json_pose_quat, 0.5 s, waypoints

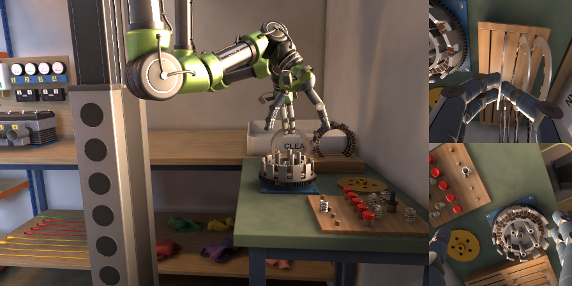R 404 -52 1042, 0 -11 -99, -94 34 -4, 126, tips 0 -75 146, 12 74 147, -12 74 147. L 409 192 989, 14 -3 -99, 0 100 -4, 0, tips 0 6 145, 12 -7 146, -12 -7 146. Base. Camera 296 -873 1167, -13 97 -20, 99 12 -3
{"right": {"position": [0.404, -0.052, 1.042], "rotation": [0.031, 0.575, -0.816, 0.044], "gripper": 0.126, "thumb": [0.000, -0.075, 0.146], "index": [0.012, 0.074, 0.147], "middle": [-0.012, 0.074, 0.147]}, "left": {"position": [0.409, 0.192, 0.989], "rotation": [0.070, -0.002, 0.997, -0.018], "gripper": 0.000, "thumb": [0.000, 0.006, 0.145], "index": [0.012, -0.007, 0.146], "middle": [-0.012, -0.007, 0.146]}, "base": [0.000, 0.000, 0.000]}

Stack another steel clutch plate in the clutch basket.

{"right": {"position": [0.403, -0.052, 1.043], "rotation": [0.031, 0.575, -0.816, 0.046]}, "left": {"position": [0.408, 0.192, 1.025], "thumb": [0.000, -0.016, 0.131], "index": [0.012, 0.013, 0.136], "middle": [-0.012, 0.013, 0.136]}}
